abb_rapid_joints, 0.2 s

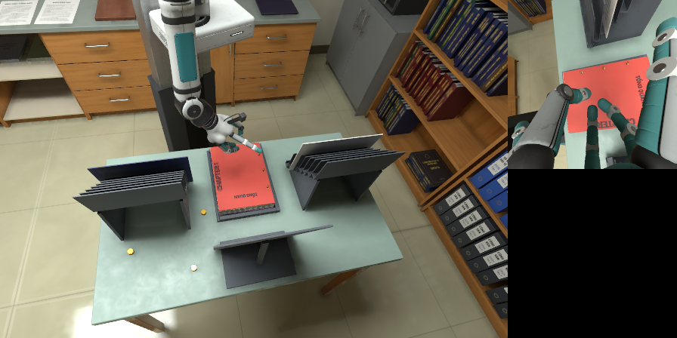R joints 27 43 126 68 39 -4, 455 -41 203, 20 55 -81, 10 -84 -54, 18, tips 0 -17 146, 113 -36 129, 10 14 147, -10 15 147, -113 -36 129. Torso joints 897. Base. Camera 990 -401 978, -43 37 -82, 56 83 8
MoveAbsJ [27.4,42.8,125.7,68.0,38.6,-4.0], vmax, fine, tool0;
g_MoveTo 18.4;
Set_thumb [0.0,-16.7,146.5];
Set_index [112.9,-36.4,129.0];
Set_middle [10.2,13.6,146.8];
Set_ring [-10.4,14.5,146.7];
Set_little [-112.6,-36.4,128.9];
Set_torso [897.2];
Set_base [0.0,0.0,0.0];

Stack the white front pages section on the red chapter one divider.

MoveAbsJ [19.8,37.7,125.4,62.7,34.6,1.8], vmax, fine, tool0;
g_MoveTo 18.0;
Set_thumb [0.0,-17.5,146.5];
Set_index [112.4,-36.6,129.5];
Set_middle [10.3,13.8,146.9];
Set_ring [-10.3,14.2,146.6];
Set_little [-112.0,-36.2,129.2];
Set_base [0.1,-0.1,0.0];
